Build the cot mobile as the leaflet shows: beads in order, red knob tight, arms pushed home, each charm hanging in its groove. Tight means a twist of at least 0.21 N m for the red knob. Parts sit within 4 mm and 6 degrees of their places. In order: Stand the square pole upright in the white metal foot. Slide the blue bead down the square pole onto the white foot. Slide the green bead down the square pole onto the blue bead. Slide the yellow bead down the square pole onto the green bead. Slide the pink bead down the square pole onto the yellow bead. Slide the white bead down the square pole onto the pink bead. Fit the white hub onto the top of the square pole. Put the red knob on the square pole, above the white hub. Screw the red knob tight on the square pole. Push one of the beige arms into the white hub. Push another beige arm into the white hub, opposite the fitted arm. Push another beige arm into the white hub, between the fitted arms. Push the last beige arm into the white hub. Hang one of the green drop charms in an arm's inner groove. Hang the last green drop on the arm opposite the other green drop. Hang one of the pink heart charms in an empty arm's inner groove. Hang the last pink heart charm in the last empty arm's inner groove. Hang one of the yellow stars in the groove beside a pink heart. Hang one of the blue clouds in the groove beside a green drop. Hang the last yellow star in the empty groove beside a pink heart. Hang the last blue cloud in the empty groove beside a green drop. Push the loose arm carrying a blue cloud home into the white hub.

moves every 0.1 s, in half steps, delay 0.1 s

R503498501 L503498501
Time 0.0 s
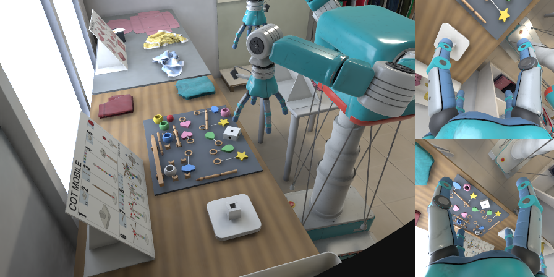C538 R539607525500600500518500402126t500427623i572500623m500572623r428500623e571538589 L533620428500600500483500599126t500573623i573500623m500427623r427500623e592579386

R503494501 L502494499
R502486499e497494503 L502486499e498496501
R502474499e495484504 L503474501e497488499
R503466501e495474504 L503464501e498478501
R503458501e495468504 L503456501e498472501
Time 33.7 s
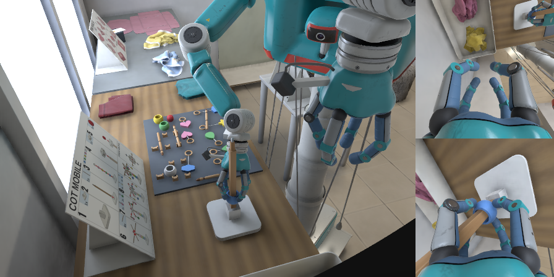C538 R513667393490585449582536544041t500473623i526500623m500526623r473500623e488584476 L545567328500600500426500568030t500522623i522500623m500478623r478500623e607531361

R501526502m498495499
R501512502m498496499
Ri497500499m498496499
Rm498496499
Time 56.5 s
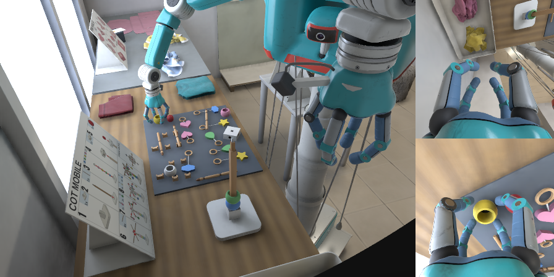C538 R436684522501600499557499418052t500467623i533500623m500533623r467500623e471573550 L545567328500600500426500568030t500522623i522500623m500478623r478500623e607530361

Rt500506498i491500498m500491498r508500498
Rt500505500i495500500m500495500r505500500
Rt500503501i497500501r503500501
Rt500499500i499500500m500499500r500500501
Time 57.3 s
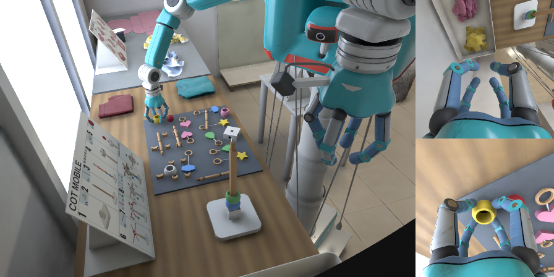C538 R436685522501600499557499418038t500473622i525500622m500525622r474500622e471573550 L545567328500600500426500568030t500522623i522500623m500478623r478500623e607530361

hold
hold
R501480502
R503458497500498500500
R510438486500494500500
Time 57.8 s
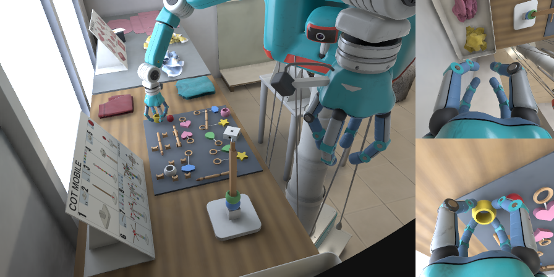C538 R436682522500600499557499418038t500473622i525500622m500524622r474500622e471572551 L544567328500600500426500568030t500522623i522500623m500478623r478500623e607530362

R520428472500490500500
R531430449500484500500
R542436433500476500500
R547440422500472500500
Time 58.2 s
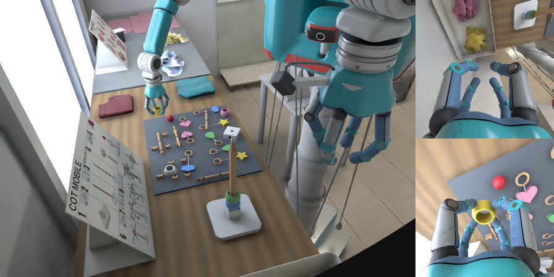C538 R442667513500600499565499424038t500473622i525500622m500524622r474500622e470561554 L545567328500600500426500568030t500522623i522500623m500478623r478500623e607530362

R550438417500472500500
R551438415499470498500
R551438413499470498500e487480468
R551440415500470500500
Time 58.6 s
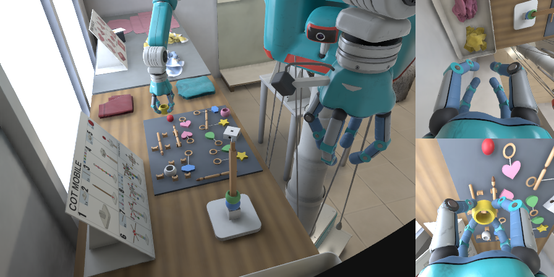C538 R452654495500600499580499441038t500473622i525500622m500524622r474500622e468555551 L545567328500600500426500568030t500522623i522500623m500478623r478500623e607530362

R553440414500470500500
R552440417500470500500
R552440417500470500500
R551438415499470498500
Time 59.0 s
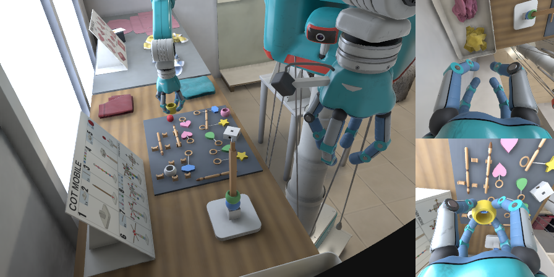C538 R463641476500600499592500461038t500473622i525500622m500524622r474500622e465553542 L545567328500600500426500568030t500522623i522500623m500478623r478500623e607531362

R553438414499470498500
R552440417500470500500e493492424
R551438415500470500500e496484419
R551438415500472500500i490499497r511499496
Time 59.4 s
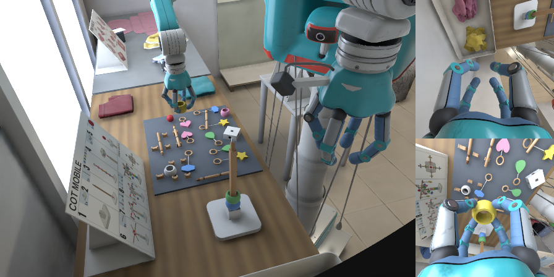C538 R474628457500600499599500483038t500473622i525500622m500524622r474500622e463552527 L544567328500600500426500568030t500522623i522500623m500478623r478500623e607530362

R554440416500470500500
R551438415500470500500
R552438417500470500500
R551438415500470500500
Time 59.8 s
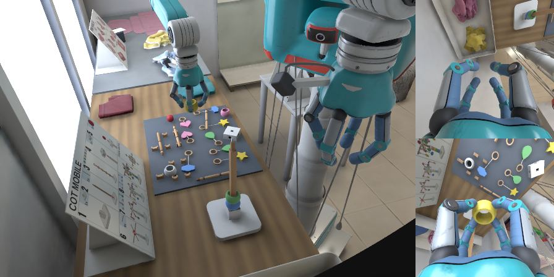C538 R486615438500600500600500506038t500473622i525500622m500524622r474500622e464548508 L545567328500600500426500568030t500522623i522500623m500478623r478500623e607530362

R551440415500472500500i490499496r511499496
R553444414500470500500i490499496m500491497r511499496
R554452412498470501500i490499496r511499496
R557462407497470499500i490499496r511499496
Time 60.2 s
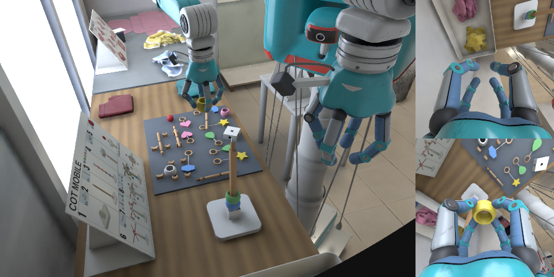C538 R497603418500600500596500529038t500473622i525500622m500524622r474500622e470544489 L545567328500600500426500568030t500522623i522500623m500478623r478500623e607530362

R557472407500470500500i490499497r511499496
R552484417500474500500i490498497r511498496
R543492428498478501500i490498497r511498496
R532494447498484501500i490498496r511498496
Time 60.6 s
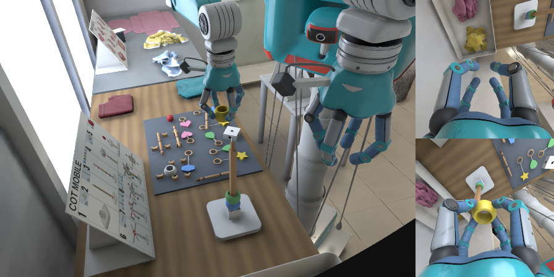C538 R509598398501600501588499548038t500473622i525500622m500525622r474500622e483543469 L545567328500600500426500568030t500522623i522500623m500478623r478500623e607530362

R522496467498488501500i490498496r511498496
R512498485i490498496r511498496
Ri490498496r511498496
Ri490498496m499491497r511498496
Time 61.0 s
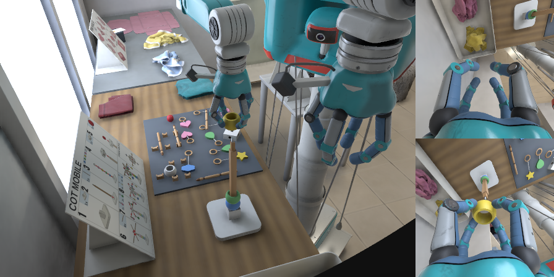C538 R513598392501600500584499554038t500473622i525500622m500525622r474500622e491543461 L545567328500600500426500568030t500522623i522500623m500478623r478500623e607530362

Ri490498496m499491497r511498496
R501500502t500506498i491498497m499492498r510498497
R503512503t500505498i493498498m499494498r508498497
R504526505498500501500t500504499i495498499m499496499r506498498
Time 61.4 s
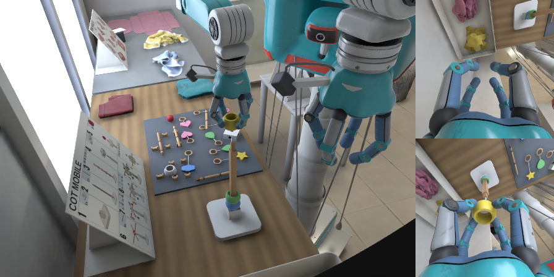C538 R512599392500600500584500554038t500473622i525500622m500525622r474500622e491543462 L545567328500600500426500568030t500522623i522500623m500478623r478500623e607530362

R504536505t500503499i496498499m499497499r505498498
R504540505t500502499i496498499r504498499
R505538502i497498499m499498499r504498499
R503534501i497498499r504498499
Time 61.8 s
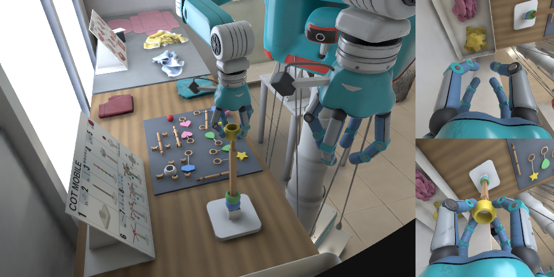C538 R513607392500600499584500554039t500473622i526500623m500525623r474500622e490547462 L545567328500600500426500568030t500522623i522500623m500478623r478500623e607530362

R501530502i497498499m499498500r504498499
R501530502i497498499r504498499
R503530501i497498499m499498500r503498499
R503530501i498499499r503499499
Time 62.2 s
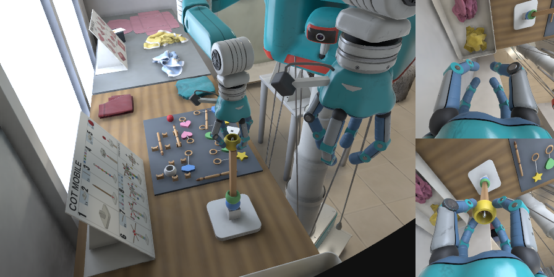C538 R513615392500600499584500554040t500473622i526500623m500526623r473500622e491552462 L545567328500600500426500568030t500522623i522500623m500478623r478500623e607530362

R501530502i498499499r503499499
R501530502i497499499r503499499
R501526502t500502500i497499499r503499499
R501522504498500501500i497499499r503499499
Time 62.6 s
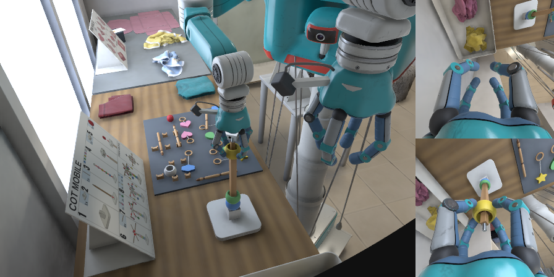C538 R513622392500600499584500554040t500473622i526500622m500526623r473500622e491556461 L545567328500600500426500568030t500522623i522500623m500478623r478500623e607530362

R503512503489500504500i497499499r503499499
R501504504479500505500i498499499r503499499
R500500506468500507500i498499499r503499499
R501498508461500509500i498499499r503499499
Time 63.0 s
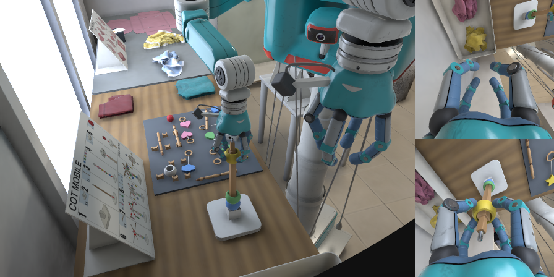C538 R513625392497599488584509554040t500473623i526500622m500526623r473500622e488557464 L545567328500600500426500568030t500522623i522500623m500478623r478500623e607530362

R503498508455500509500i498498500r503499499
R504500507453500510500i498498500r503498499
R505500509455500509500i498498500r503498499
R503500508458500508500i497498499r503498499
